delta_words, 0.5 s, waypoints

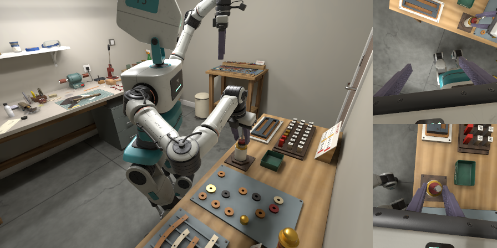R 222 483 700, 25 93 27, 73 0 -68, 42. L 165 165 980, 0 100 0, -22 0 -98, 128. Base. Camera 604, -3 49 87, 100 5 0

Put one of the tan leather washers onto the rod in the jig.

R left 57 down 22 near 55 cw 8 L right 0 B500500500
